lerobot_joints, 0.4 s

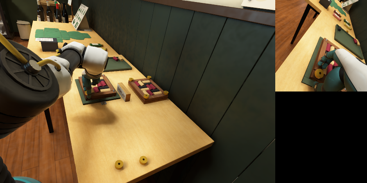R joints -17 43 105 54 -48 -21, 363 -374 49, 1 1 -100, 90 43 1, 43, tips 15 18 124, 24 76 125, 6 76 125, -10 41 59, -21 39 54. Torso joints 442. Base. Camera -176 -564 430, 85 -4 -53, 5 -99 15
{"j1.pos": -17.1, "j2.pos": 42.6, "j3.pos": 104.7, "j4.pos": 53.7, "j5.pos": -48.0, "j6.pos": -21.1, "grip.pos": 45, "thumb_x.pos": 14.6, "thumb_y.pos": 18.4, "thumb_z.pos": 123.9, "index_x.pos": 23.7, "index_y.pos": 76.3, "index_z.pos": 125.4, "middle_x.pos": 5.9, "middle_y.pos": 76.2, "middle_z.pos": 124.9, "ring_x.pos": -9.8, "ring_y.pos": 41.2, "ring_z.pos": 59.2, "little_x.pos": -21.4, "little_y.pos": 39.1, "little_z.pos": 54.4, "t1.pos": 442.5, "forward.pos": 0.0, "left.pos": 0.0, "turn_left.pos": 0.0}

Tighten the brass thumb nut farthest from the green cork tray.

{"j1.pos": -15.6, "j2.pos": 43.5, "j3.pos": 103.5, "j4.pos": 58.6, "j5.pos": -50.3, "j6.pos": -28.0, "grip.pos": 46, "thumb_x.pos": 15.0, "thumb_y.pos": 17.3, "thumb_z.pos": 123.9, "index_x.pos": 23.7, "index_y.pos": 76.6, "index_z.pos": 125.5, "middle_x.pos": 5.9, "middle_y.pos": 77.0, "middle_z.pos": 124.8, "ring_x.pos": -9.8, "ring_y.pos": 40.4, "ring_z.pos": 64.6, "little_x.pos": -20.8, "little_y.pos": 38.6, "little_z.pos": 58.7, "t1.pos": 442.5, "forward.pos": 0.0, "left.pos": 0.0, "turn_left.pos": 0.0}
